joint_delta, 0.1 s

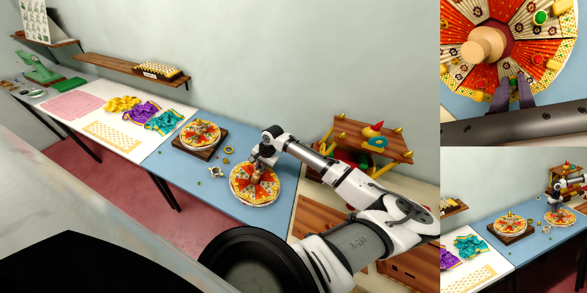R joints 50 86 -99 113 83 -83 77, 688 52 843, 0 1 -100, 24 97 1, 15. Torso joints 661. Base. Camera 240 37 1451, 59 31 -74, 47 -88 0

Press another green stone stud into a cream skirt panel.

R501500500502499500501514 B500500500
